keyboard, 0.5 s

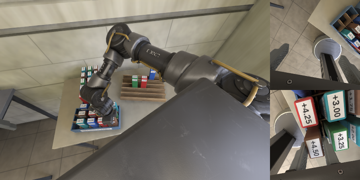R -144 638 197, 0 100 0, -7 0 100, 31. L -487 383 56, 0 100 0, 82 0 57, 110. Base. Head -35 57. Camera 1620, 0 84 54, 100 0 0

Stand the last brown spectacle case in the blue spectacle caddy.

R> a1 f8 s1 z15
